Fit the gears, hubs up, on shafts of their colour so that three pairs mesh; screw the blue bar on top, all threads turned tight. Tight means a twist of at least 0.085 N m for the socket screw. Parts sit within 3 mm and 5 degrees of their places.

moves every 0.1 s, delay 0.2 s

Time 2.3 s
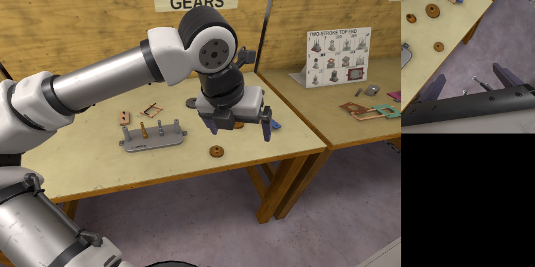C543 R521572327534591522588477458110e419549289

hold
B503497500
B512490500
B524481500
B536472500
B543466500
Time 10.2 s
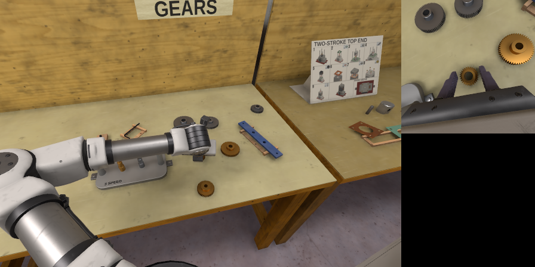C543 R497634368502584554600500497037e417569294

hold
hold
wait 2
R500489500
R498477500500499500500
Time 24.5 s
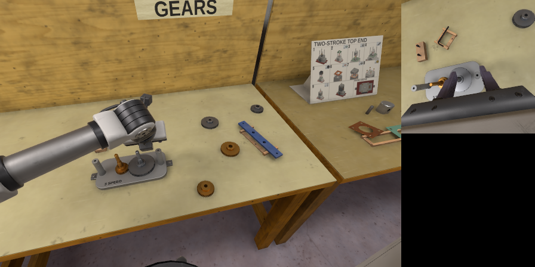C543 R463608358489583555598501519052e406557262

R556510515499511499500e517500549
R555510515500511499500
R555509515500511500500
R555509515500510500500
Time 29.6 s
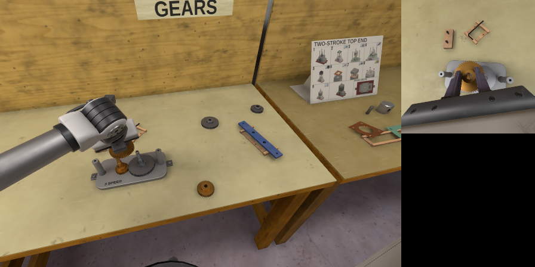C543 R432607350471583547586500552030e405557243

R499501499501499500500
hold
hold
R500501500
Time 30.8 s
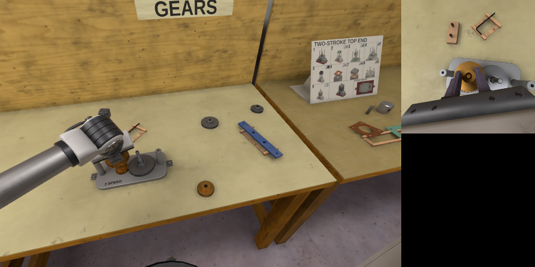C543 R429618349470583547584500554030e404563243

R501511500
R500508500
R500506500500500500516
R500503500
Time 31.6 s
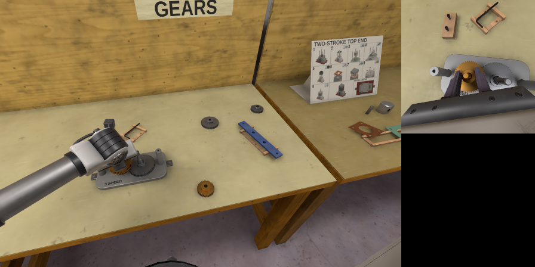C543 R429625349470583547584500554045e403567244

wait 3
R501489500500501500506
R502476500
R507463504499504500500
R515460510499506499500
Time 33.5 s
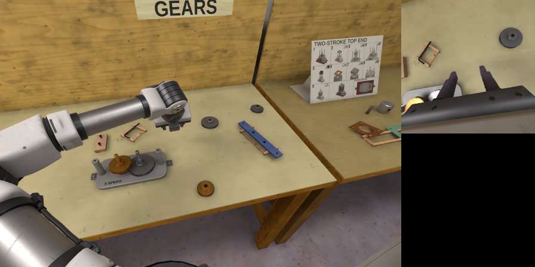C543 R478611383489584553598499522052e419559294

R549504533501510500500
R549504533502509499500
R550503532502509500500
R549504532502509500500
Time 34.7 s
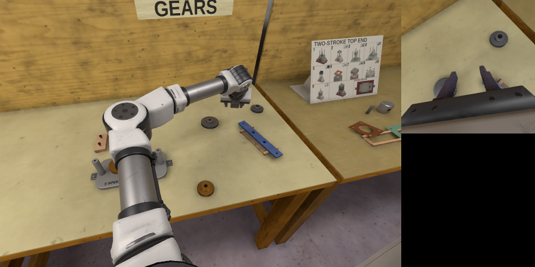C543 R539616423511582557599498484052e467569331

R547503532503508500500
R545504531503508500500
R538508527503507500500
R530512521503506500500
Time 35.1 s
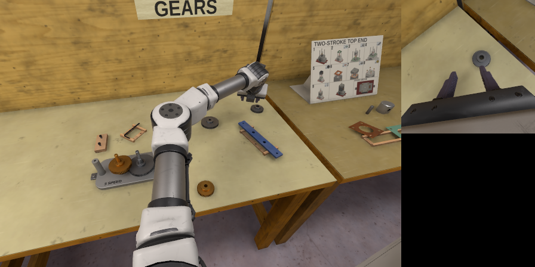C543 R558618437518580558596499472052e492574335

R517515513503504500500
R506515506
R500509502501501499500
R499504501
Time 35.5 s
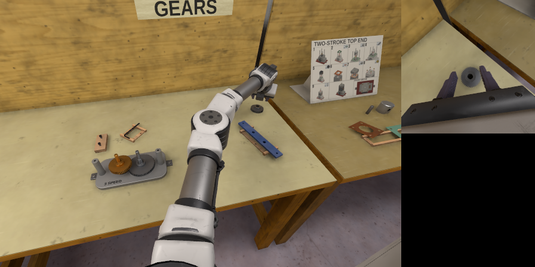C543 R569624444522578559594500465052e506578335

hold
hold
R499509500
R498517500
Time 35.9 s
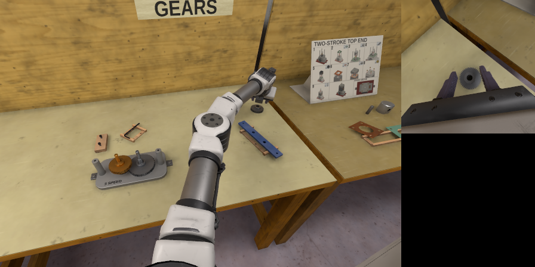C543 R569625444523578559593500464052e506579335

R498521500
R498516500500500500460
R499511499500500500460
R500505500500500500460
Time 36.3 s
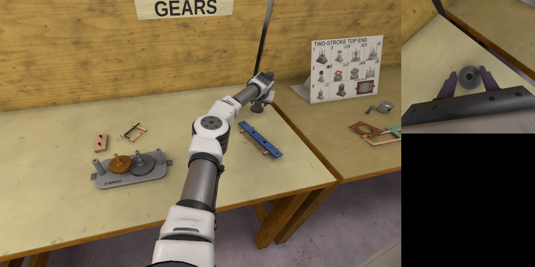C543 R569632444523578559593500464052e505582335

hold
R500500500500500500460
hold
hold
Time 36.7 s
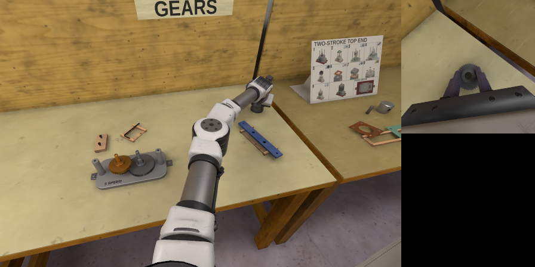C543 R569634444523578559593500464029e505583335

hold
hold
R500489500
R498476499500499500500
R489464493500497500500
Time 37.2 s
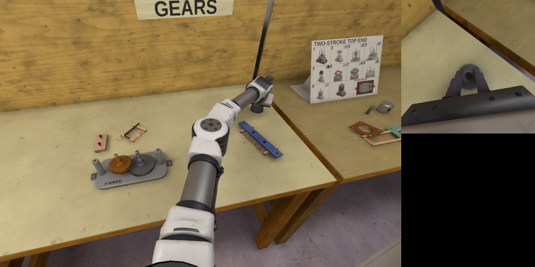C543 R568633444523578559593500464028e505583335

R478462484500494500500
R465467475500493500500
R457476469500492500500
R452484466500492500500
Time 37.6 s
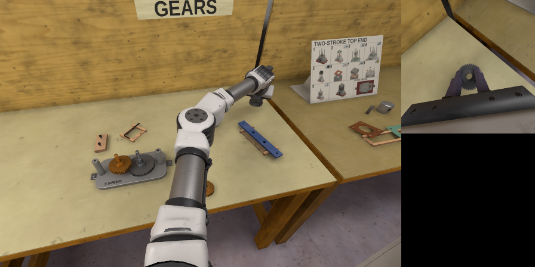C543 R561619438518578560596500471028e490574335

R451487465500492500500
R451490464499492500500
R451491465499492500500
R451493465499492500500
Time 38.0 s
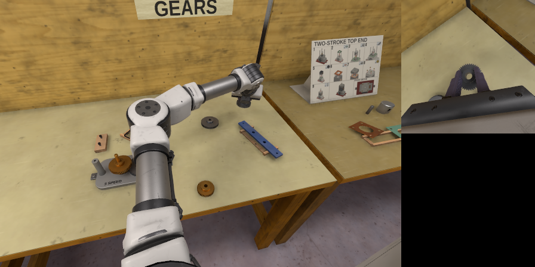C543 R541613424511577562598500482028e465566330

R450494464500492500500
R450495464500491500500e456487473
R451495464500491500500e458486470
R451495464499492500500
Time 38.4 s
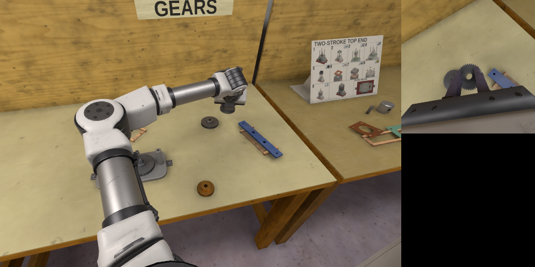C543 R521611409504577563600500493028e445562320

R450495464499492500500
R450495464500492500500
R451495464500491500500
R451495465500491500500
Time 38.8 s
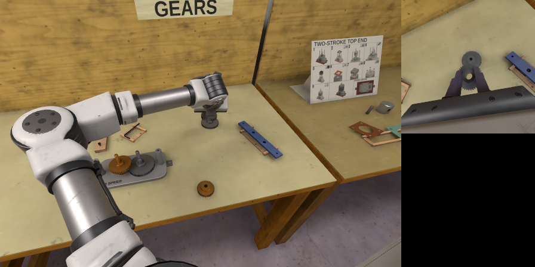C543 R501609394497578563600500505028e429558306

R450495465500492500500
R450496464500492500500
R450496464500492500500
R450496464499491500500e477495448
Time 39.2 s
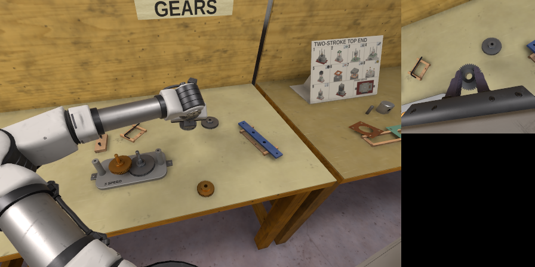C543 R481607380489577562599500516028e416556288

R450496464499491500500e479497445
R451497464500492500500e484498444
R453498466500492500500
R459500470500493500500
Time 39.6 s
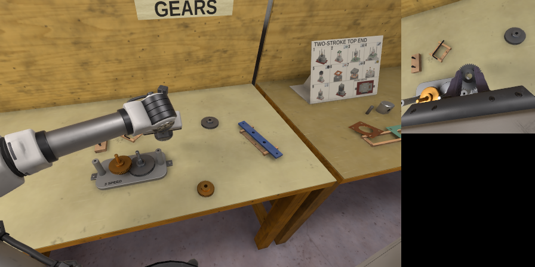C543 R461606365482578560596500528028e408555266

R467502475500494500500
R477505483500496500500
R487507490
R494505496500499500500
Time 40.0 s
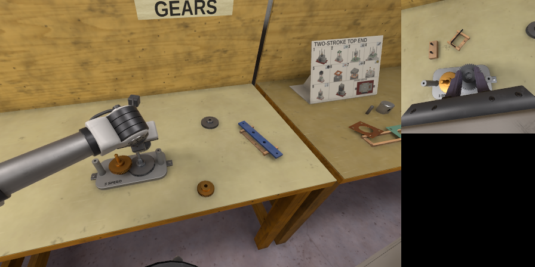C543 R447607354477578559593500536028e405557249

hold
hold
hold
R500502500
R499505500
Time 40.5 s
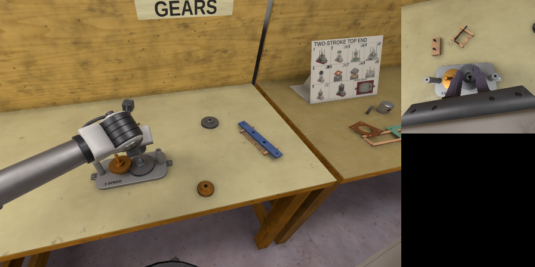C543 R446608353477578558593500537028e405558247

R500511500
R500516500
R500520500
R500521499
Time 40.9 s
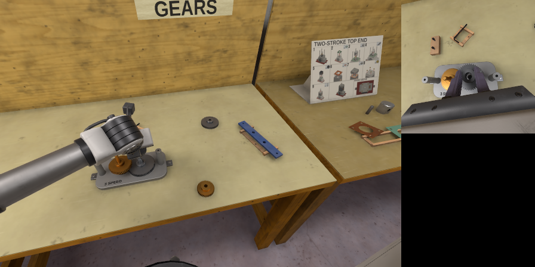C543 R445613353477578559593500537028e404560248

R501518499
R501514500
R500512500
R500512499
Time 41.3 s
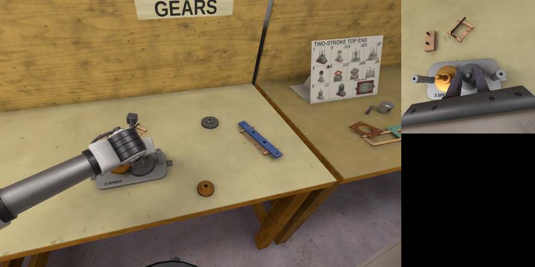C543 R445620353477578559593500537028e403565249

R500509499
R500506500500500500518e500500501
R500503500
R500501500
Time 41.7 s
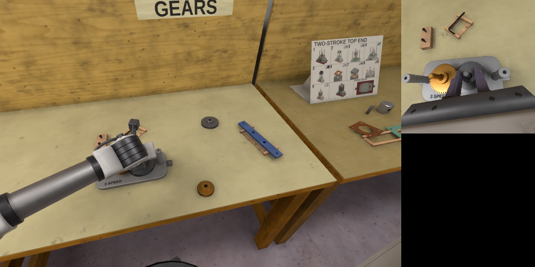C543 R445625353477578559593500537028e403567249

hold
hold
R499501500
hold
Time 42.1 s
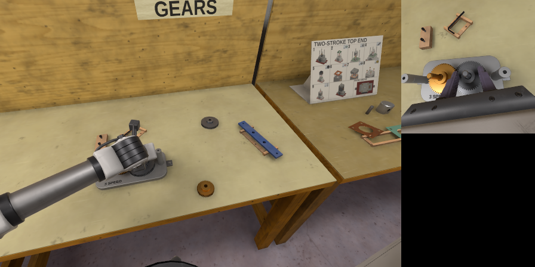C543 R445625353477578559593500536046e403567249

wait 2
R500490500500499500506
R502478499499498499500
R512470495498494498500
R524471490497491498500
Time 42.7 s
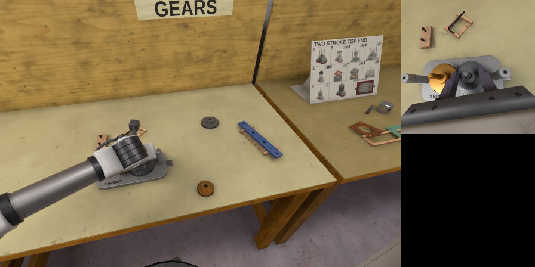C543 R445622353476578558593500537046e403564249

R538483485497489498500
R548497482497488498500e510482545
R552506480497488497500
R553508480497488498500
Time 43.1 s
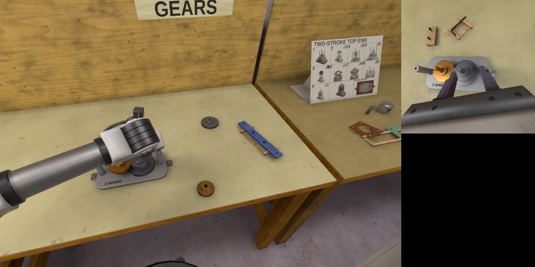C543 R457613349472581552587499549052e406557262

R553509479497488498500
R553508480497488498500
R551508480497487498500
R549509481497488498500
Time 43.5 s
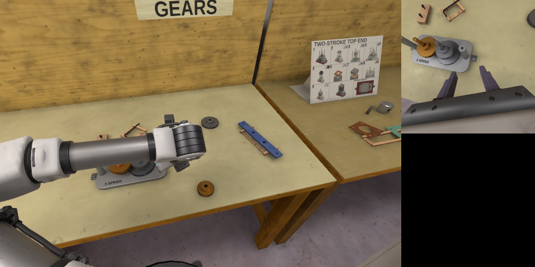C543 R476616341467583545579499561052e413554281

R541512484497489499500
R531516488498491499500
R518517492499494499500
R508516496499497499500e513497510
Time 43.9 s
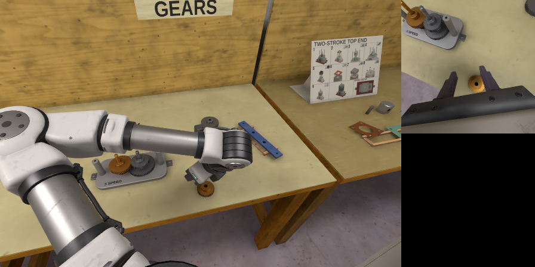C543 R497620333461585535566500575052e433554309

R502510499e507492502
R500503500500499500500e503495500
hold
hold
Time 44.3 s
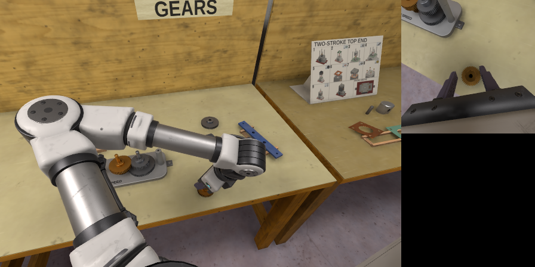C543 R500626332460586533563500578052e437553312

R500508500
R501517500
R501520500
R501516500500500500460
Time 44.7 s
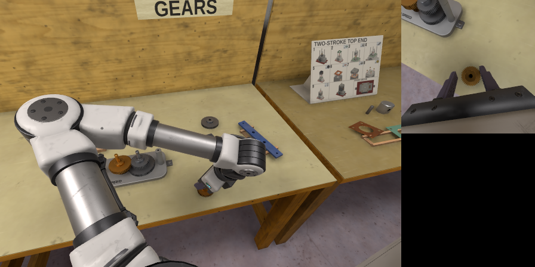C543 R500627332460586532563500578052e437555313

R501510500500500500460
R500505500500500500460
hold
R500500500500500500460
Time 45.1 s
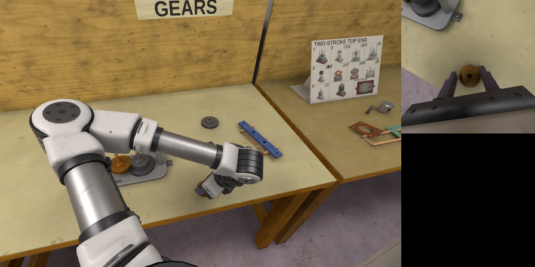C543 R501633332460586532563500578052e438557314

R500500500500500500464
hold
hold
hold
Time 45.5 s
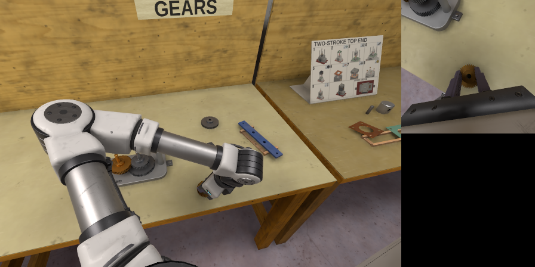C543 R501633332460586532563500578030e438557314

R500488500
R499476501500501500500
R490464503500502500500
R478459505500504500500
R463463509500505500500
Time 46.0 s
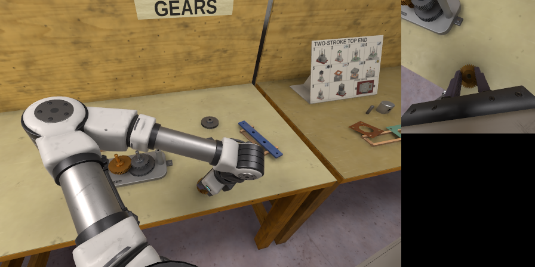C543 R499625333460586533564500577030e435553310

R452471512500505500500
R446479514500505501500
R445483514501505501500
R444487514501506500500
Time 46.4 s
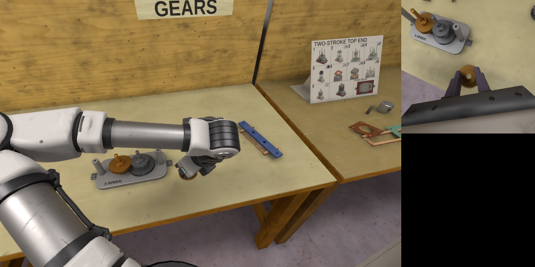C543 R484614336463586535568500573030e423549294

R443489514501506500500
R443491514500505500500
R444491514500505501500
R444492514500505501500
